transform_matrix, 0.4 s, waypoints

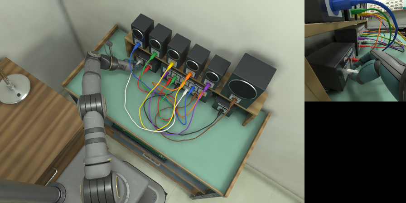R 587 254 36, 76 -10 -64, -9 -99 5, 2, tips 10 31 103, 14 52 106, 6 37 53. Base. Camera 111 -148 1062, 32 21 -92, 56 -83 0
matrix: 0.638 -0.088 0.765 0.587 -0.019 -0.995 -0.099 0.254 0.770 0.049 -0.636 0.036; gripper: 0.002; thumb: 0.010 0.031 0.103; index: 0.014 0.052 0.106; middle: 0.006 0.037 0.053
base: 0.000 0.000 0.000

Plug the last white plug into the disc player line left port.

matrix: 0.642 -0.079 0.763 0.581 -0.014 -0.996 -0.092 0.263 0.767 0.048 -0.640 0.056; gripper: 0.011; thumb: 0.011 0.023 0.104; index: 0.013 0.059 0.105; middle: 0.006 0.036 0.058
